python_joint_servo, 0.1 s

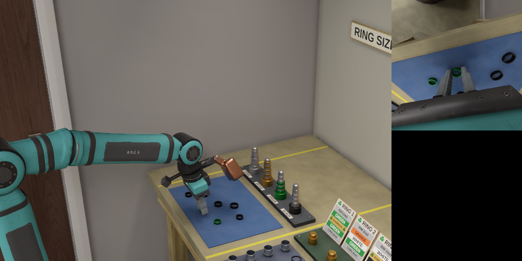R joints -14 -12 120 -3 60 14, 555 117 20, 21 1 -98, -3 100 0, 23. Camera 71 -1310 999, 29 86 -43, 94 -33 -4
arm.servo_j([-0.252, -0.201, 2.090, -0.054, 1.047, 0.244])
arm.gripper.move(0.023)

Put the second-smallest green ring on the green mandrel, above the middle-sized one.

arm.servo_j([-0.235, -0.173, 2.000, -0.048, 1.109, 0.221])
arm.gripper.move(0.013)
